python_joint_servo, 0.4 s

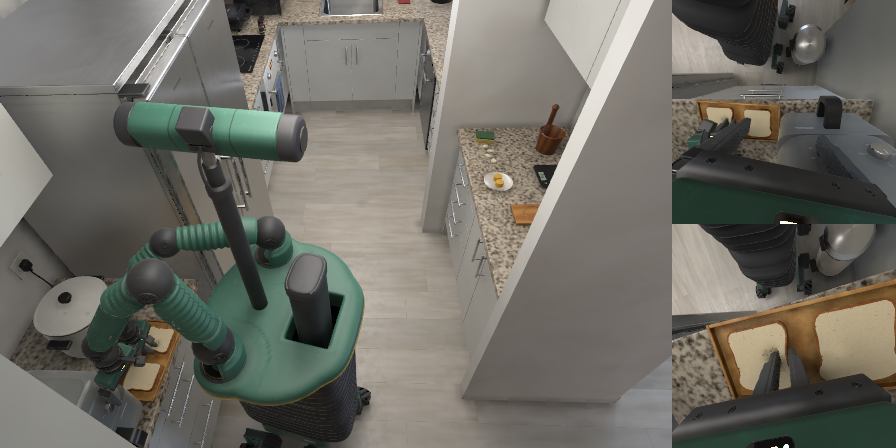R joints -26 75 29 67 -46 54 58, 468 123 931, 3 -15 -99, -17 97 -16, 16. L joints 44 2 20 141 5 29 -28, 336 305 1153, 14 0 -99, 0 100 0, 110. Torso joints 831. Base. Camera -437 588 2352, 22 -63 -74, -96 -27 -5
right.servo_j([-0.452, 1.309, 0.501, 1.178, -0.803, 0.946, 1.008])
right.gripper.move(0.016)
left.servo_j([0.769, 0.042, 0.353, 2.465, 0.087, 0.509, -0.493])
left.gripper.move(0.110)
torso.move(0.831)
base.move(0.000, 0.000, 0.000)

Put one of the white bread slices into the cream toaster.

right.servo_j([-0.451, 1.311, 0.500, 1.177, -0.804, 0.947, 1.006])
right.gripper.move(0.009)
left.servo_j([0.768, 0.043, 0.353, 2.463, 0.086, 0.510, -0.492])
